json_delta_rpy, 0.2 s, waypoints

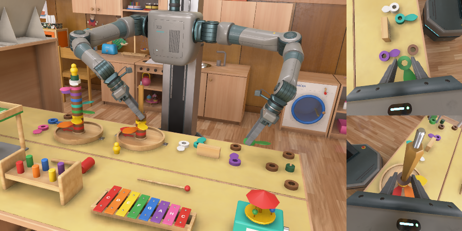R 591 91 132, -31 53 -79, 86 50 0, 49. L 495 578 77, 5 -42 -91, -99 -12 0, 49. Base. Camera 1709 724 639, -86 -36 -37, -40 91 4

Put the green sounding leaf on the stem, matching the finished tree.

{"right": {"position": {"x": 0.7, "y": -0.3, "z": -9.2}, "rotation": {"roll": -0.1, "pitch": -0.2, "yaw": -0.1}, "grip": 0.30}, "left": {"position": {"x": 11.1, "y": -58.7, "z": 61.2}, "rotation": {"roll": -0.1, "pitch": 0.1, "yaw": -1.6}, "grip": 0.30}}
